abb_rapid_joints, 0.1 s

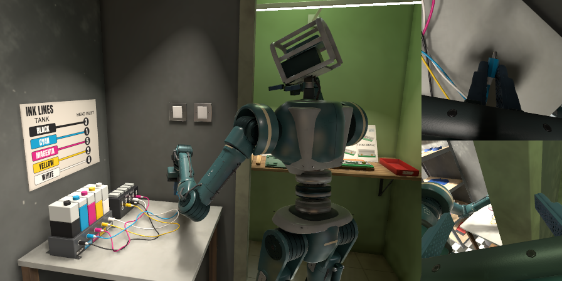R joints 59 36 -4 114 -59 81 -13, 355 -125 564, -2 99 -14, 100 2 0, 110. L joints -1 39 6 121 38 -97 4, 404 369 110, 34 3 -94, -17 -98 -9, 12. Torso joints 492. Base. Camera -764 759 570, 89 -42 -18, -43 -90 1
T_ROB_R: MoveAbsJ [59.4,35.8,-4.5,114.0,-58.5,81.2,-13.1], vmax, fine, tool0;
T_ROB_R: g_MoveTo 110.0;
T_ROB_L: MoveAbsJ [-1.3,39.3,6.2,120.7,37.6,-97.1,3.7], vmax, fine, tool0;
T_ROB_L: g_MoveTo 12.4;
Set_torso [491.9];
Set_base [0.0,0.0,0.0];

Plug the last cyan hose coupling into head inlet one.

T_ROB_L: MoveAbsJ [1.5,37.2,8.1,116.0,33.1,-98.6,12.7], vmax, fine, tool0;
T_ROB_L: g_MoveTo 0.0;
Set_base [0.0,0.1,0.0];
